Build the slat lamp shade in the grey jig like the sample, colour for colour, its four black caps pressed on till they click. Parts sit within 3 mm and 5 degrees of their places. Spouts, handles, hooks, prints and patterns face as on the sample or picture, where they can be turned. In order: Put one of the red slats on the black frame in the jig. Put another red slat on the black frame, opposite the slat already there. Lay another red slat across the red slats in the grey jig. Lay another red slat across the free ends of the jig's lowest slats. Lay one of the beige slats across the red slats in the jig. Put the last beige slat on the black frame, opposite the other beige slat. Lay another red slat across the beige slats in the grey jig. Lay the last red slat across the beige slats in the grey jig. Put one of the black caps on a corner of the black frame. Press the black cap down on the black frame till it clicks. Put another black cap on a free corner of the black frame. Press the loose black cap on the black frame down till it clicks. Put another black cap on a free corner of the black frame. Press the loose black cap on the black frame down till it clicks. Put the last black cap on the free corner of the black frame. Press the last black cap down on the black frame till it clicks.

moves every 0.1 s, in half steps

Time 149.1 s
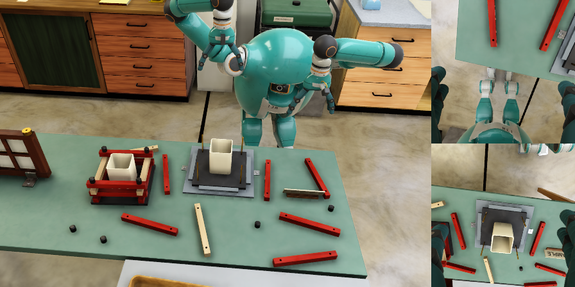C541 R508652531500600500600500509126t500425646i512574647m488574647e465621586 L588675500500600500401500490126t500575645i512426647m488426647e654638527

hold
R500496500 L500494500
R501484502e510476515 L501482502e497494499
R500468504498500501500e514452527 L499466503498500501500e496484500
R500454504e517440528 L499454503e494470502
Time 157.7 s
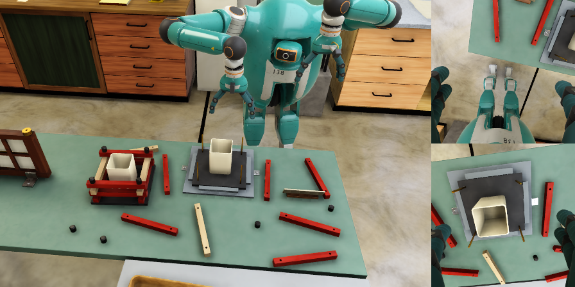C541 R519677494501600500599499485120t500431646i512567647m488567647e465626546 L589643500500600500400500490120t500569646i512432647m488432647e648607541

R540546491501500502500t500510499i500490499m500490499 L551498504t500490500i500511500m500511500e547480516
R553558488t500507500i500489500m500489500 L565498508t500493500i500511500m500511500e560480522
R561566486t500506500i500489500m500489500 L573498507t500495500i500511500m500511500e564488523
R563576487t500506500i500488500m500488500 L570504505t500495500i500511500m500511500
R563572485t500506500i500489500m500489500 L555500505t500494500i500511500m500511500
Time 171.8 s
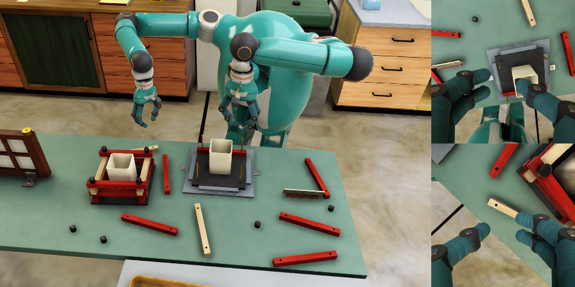C541 R442696507497600498433497426030t500476645i512522646m488523646e418633579 L522655450500600499404500528030t500524646i512477647m488477647e596609455

L567562469500462500500
L565562468500462500500
L564562470500462500500
L567562469501462498500
L567562469501462498500
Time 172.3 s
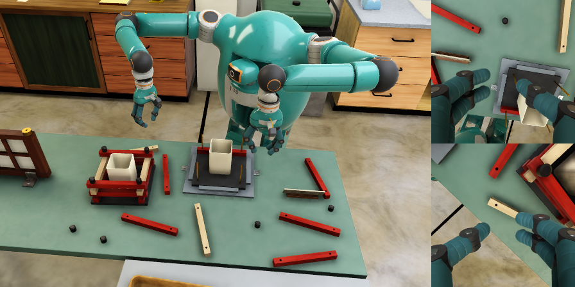C541 R442696507497600498433497426030t500476645i512522646m488523646e418633579 L540672441500600500400500492030t500524646i512477647m488477647e614616454

L564562470500462500500e557516510
L564562470500462500500e554514513
L565562468500460500500e551516513
R500502500 L567564469500462500500
L566562471500462500500
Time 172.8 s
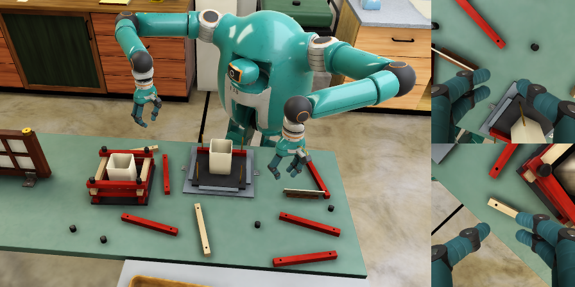C541 R442696507497600498433497426030t500476645i512522646m488523646e418633579 L558690432500600500410500456030t500524646i512477647m488477647e628621457

L566562471500462500500
L564562470500462500500
L565562468500462500500
L565562468500462500500
L564560470498462499500
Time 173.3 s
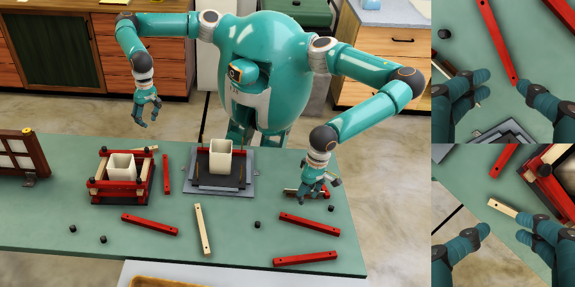C541 R442696507497600498433497426030t500476645i512522646m488523646e418633579 L576707424500600500431500427030t500524646i512477647m488477647e638627461

L565562468498462499500
L564560470500462500500
L559554474500466500500
L550548477500470500500
L534534484500480500500
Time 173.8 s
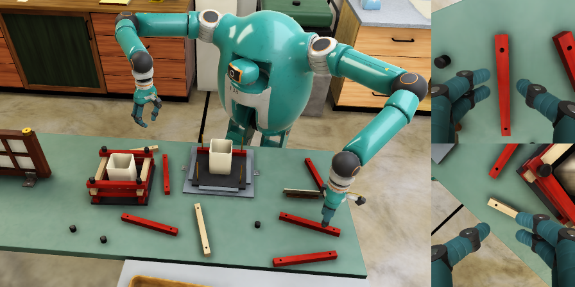C541 R442696507497600498433497426030t500476645i512522646m488523646e418633579 L593722416500600501459500409030t500524646i512477647m488477647e642632462

L521520490498488499500e500500500
L510508495
hold
hold
L503506502500498500500
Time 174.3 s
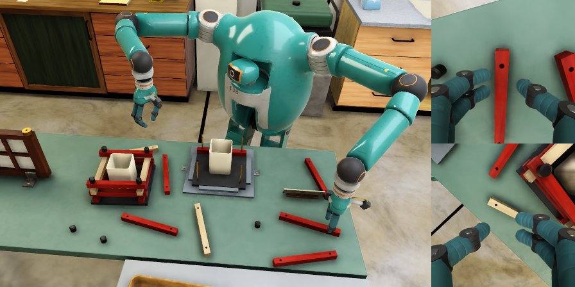C541 R442696507497600498433497426030t500476645i512522646m488523646e418633579 L596725415500600500464500407030t500524646i512477647m488477647e642632462

L506514502
L506524502499498502500
L503532499t500495500i500505500m500505500
L502528501t500491500i500508500m500508500
L500520500t500492497i500506498m500506498
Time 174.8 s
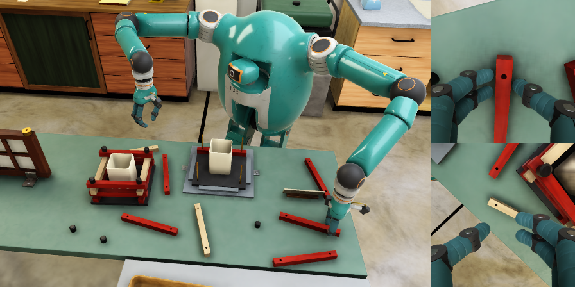C541 R442696507497600498433497426030t500476645i512522646m488523646e418633579 L597731415500600499465499406022t500520646i512481647m488481647e642635462

Lt500497500i500503500m500503500
L500504500t500498499i500502499m500502499
Lt500487495i500511497m500511497
Lt500476488i500519492m500519492
Lt500473485i500522490m500522490
hold
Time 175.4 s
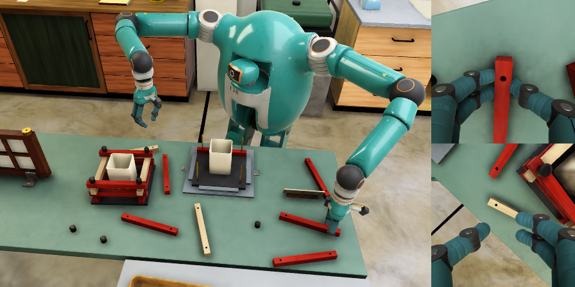C541 R442696507497600498433497426030t500476645i512522646m488523646e418633579 L597732415499600499465499406012t500515644i512485646m488485646e641635462

L500496500t500474486
L500486500
L497468501
L491452504
L475450513502496501500
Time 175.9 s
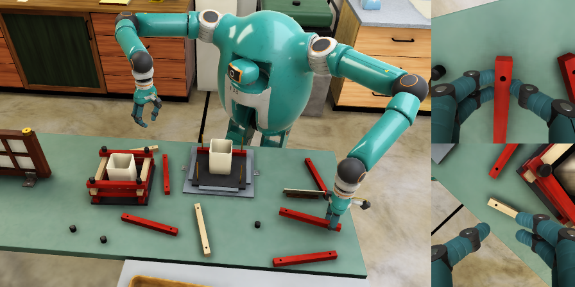C541 R442696507497600498433497426030t500476645i512522646m488523646e418633579 L595725416499600499466499406012t500514644i512485646m488485646e643633463

L451460526502494501500
L430468536501494498500
L418472543501492498500
L413472547500490500500
L412472549500492500500e461490480
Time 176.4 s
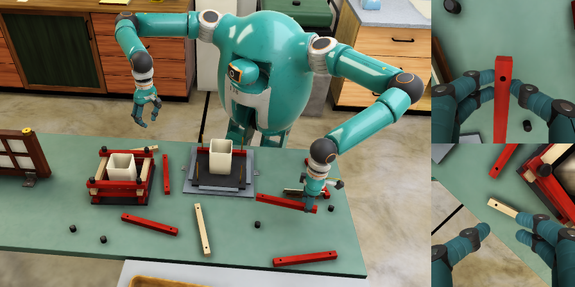C541 R442696507497600498433497426030t500476645i512522646m488523646e418633579 L575716427500600500473500404012t500514644i512485646m488485646e638630460

L413472547500492500500e455488478
L413472547500490500500
L413470547500490500500
L413470547502492501500
L413472547502492501500
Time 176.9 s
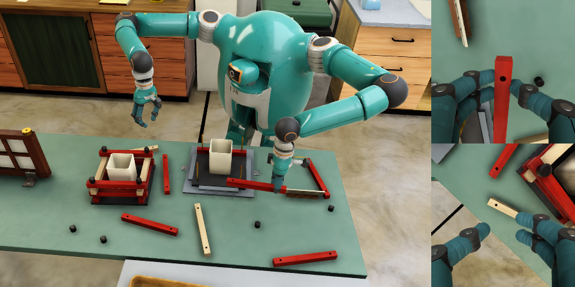C541 R442696507497600498433497426030t500476645i512522646m488523646e418633579 L551708440500600500481500402012t500514644i512485646m488485646e623629454

L411472548500492500500
L413472547500492500500e424490485
L413472547500490500500e421488490
L418474543500490500500e425492495
L429476538502492501500e433492498
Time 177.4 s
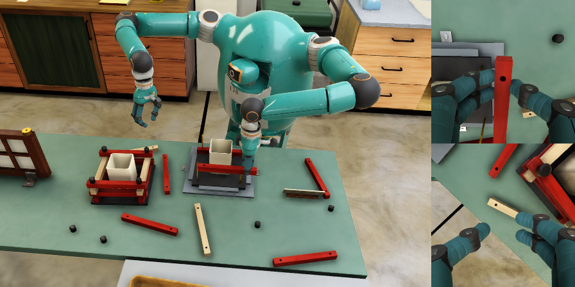C541 R442696507497600498433497426030t500476645i512522646m488523646e418633579 L528701452500600500489500401012t500514644i512485646m488485646e603627451

L446482530e449494498
L465490518499498502500
L482492510499498502500
L494496506
hold
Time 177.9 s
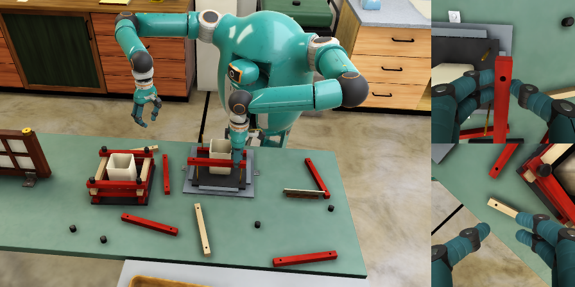C541 R442696507497600498433497426030t500476645i512522646m488523646e418633579 L521698456500600500491500400012t500514644i512485646m488485646e594625451

hold
Lt500475487m500522490
L502502504
L504504512
L508508521503498499500
L510512532504498500500
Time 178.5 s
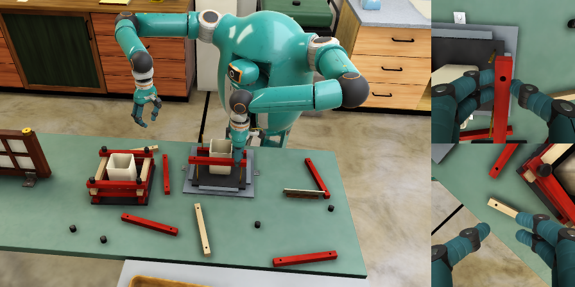C541 R442696507497600498433497426030t500476645i512522646m488523646e418634579 L522699459500600500492500400012t500514644i512485646m488485646e595626450

L510518532
L506524520503500502500
L502524508
L502520501
L500516500
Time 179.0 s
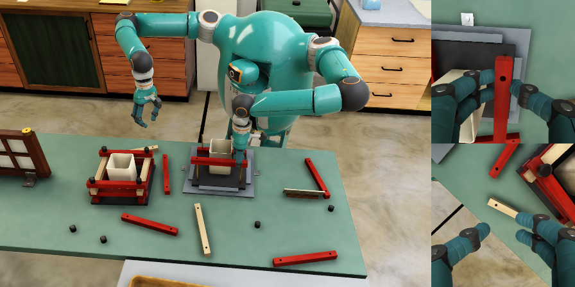C541 R442696507497600498433497426030t500476645i512522646m488523646e418634579 L524705463499600503492503400012t500514644i512485646m488485646e596629450

L499514502
L500512500
L498510499
L498508499
hold
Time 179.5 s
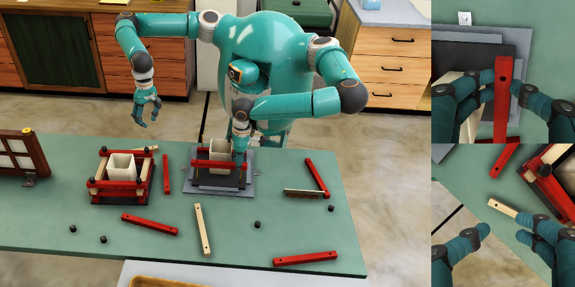C541 R442696507497600498433497426030t500476645i512522646m488523646e418634579 L524708463499600503492503400012t500514644i512485646m488485646e595631450

L499500502
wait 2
L500508500
L500520500
L500532500
L499540502
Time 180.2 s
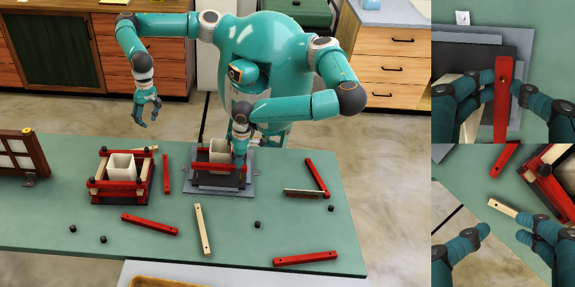C541 R442696507497600498433497426030t500476645i512522646m488523646e418634579 L524711463499600503492503400012t500514644i512485646m488485646e595633450

L499544502
L500544500
L500544500
L499542502
L499534502
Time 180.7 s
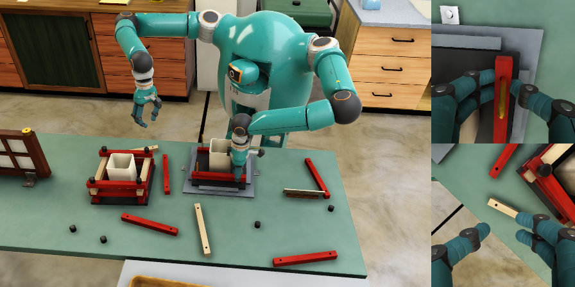C541 R442696507497600498433497426030t500476645i512522646m488523646e418634579 L524724463499600503492503400012t500514644i512485646m488485646e593640450

L499526502t500481492i500517493m500517493
L500518500498500499500t500493498i500506498m500506498
L500512500t500501500i500499500m500499500
Lt500502500i500498500m500498500
Lt500503500i500497500m500497500
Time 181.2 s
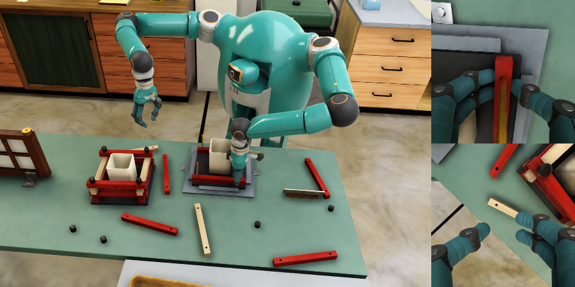C541 R442696507497600498433497426030t500476645i512522646m488523646e418634579 L524728464499600502492502400016t500516644i512483646m488483646e592642450

Lt500504500i500496500m500496500
hold
Lm500497500
Lt500502500i500498500
L500494500t500502501m500498501
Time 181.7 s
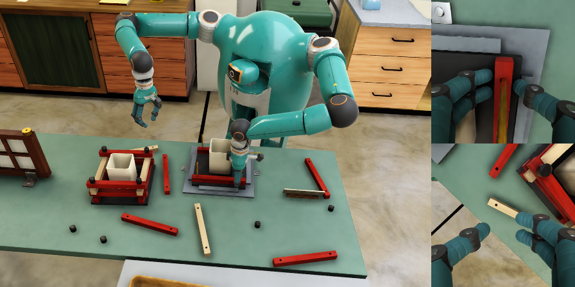C541 R442696507497600498433497426030t500476645i512522646m488523646e418633579 L524728464499600502492502400024t500520644i512479646m488479646e592643450

L500482500t500503501i500498501
L498462499e504470500
L501438498m500499500
L500418500
L500412500
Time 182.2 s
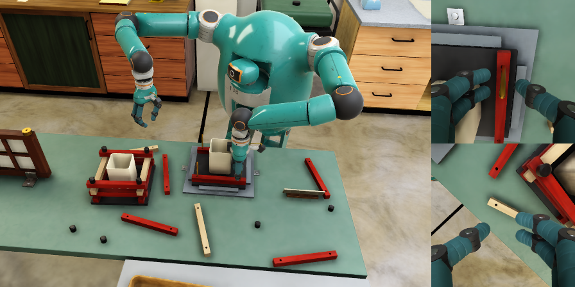C541 R442696507497600498433497426030t500476645i512522646m488523646e418633579 L524715463499600502492502400029t500523645i512477647m488477647e594634450

L504420493500498500500
L515442481500496500500
L532468464501496498500
L552490441501494498500
L566508426500492500500
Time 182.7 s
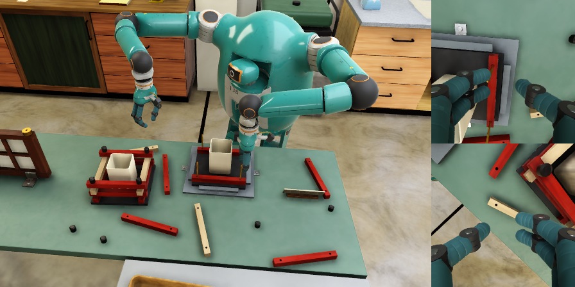C541 R442696507497600498433497426030t500476645i512522646m488523646e418633579 L529702458500600502495502400029t500523645i512477647m488477647e603627450

L571520422500492500500
L572526420498494499500e558504509
L569530421498494499500e548504509
L566530421500494500500
L568530422500494500500
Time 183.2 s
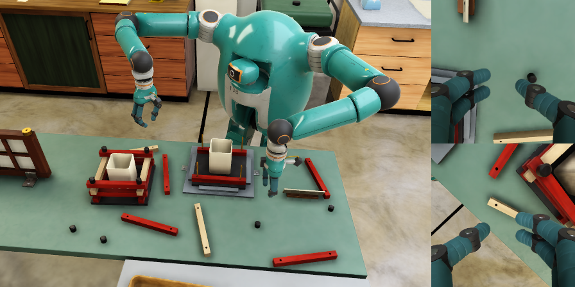C541 R442696507497600498433497426030t500476645i512522646m488523646e418633579 L548708436500600502502502400029t500523645i512477647m488477647e619630453

L571530422497494501500
L571530422497494501500
L568530422498494499500
L569530421498492499500
L569530421498494499500
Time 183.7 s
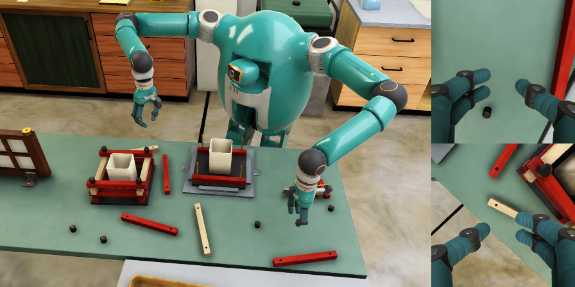C541 R442696507497600498433497426030t500476645i512522646m488523646e418633579 L567716415499600501508501400029t500523645i512477647m488477647e625634454

L569530421498494499500
L565528427498494499500
L559526433498494499500
L544520450
L529512466498498499500
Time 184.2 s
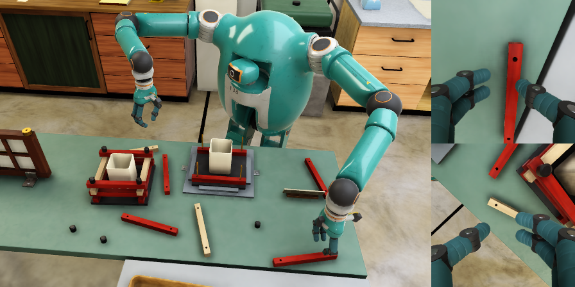C541 R442696507497600498433497426030t500476645i512522646m488523646e418633579 L585724394500600501513501401029t500523645i512477647m488477647e623642453

L516506482
L507502493
hold
hold
L502506501499498502500
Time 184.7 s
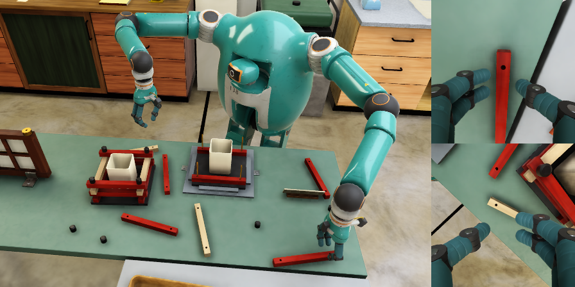C541 R442696507497600498433497426030t500476645i512522646m488523646e418633579 L587725392500600501514501401029t500523645i512477647m488477647e622643453

L503512502497496501500
L503522502
L502530501t500497501i500505500m500504500
L500528500t500492501i500508500m500508500
L498520499t500493498i500506498m500506498
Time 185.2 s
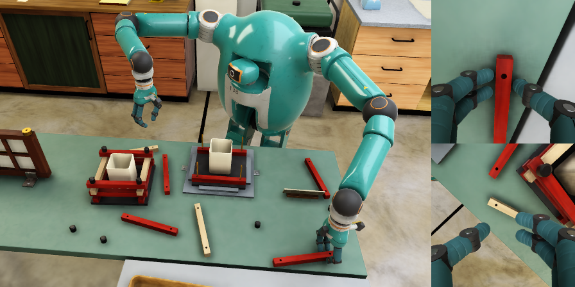C541 R442696507497600498433497426030t500476645i512522646m488523646e418633579 L588731392500600499515499401019t500518646i512483647m488482647e622646453

Lt500497500i500503500m500503500
Lt500498500m500504500
L502502501t500494498i500504499m500503499
Lt500483492i500513495m500512495
L500500500t500474486i500520491m500519492
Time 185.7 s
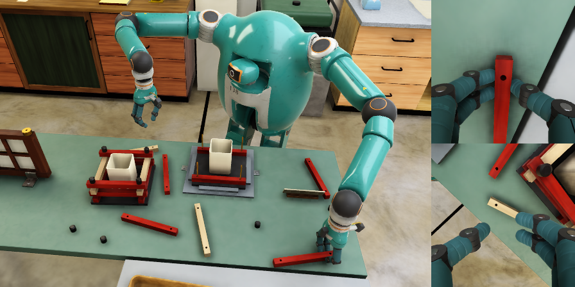C541 R442696507497600498433497426030t500476645i512522646m488523646e418633579 L588732392500600499515499401014t500515645i512485646m488485646e622646453

L500490500i500520491m500519492e499488497
L500478500t500474486i500522490m500521491
L500468500500504500500
L499462502500510500500
L491460511500518500500
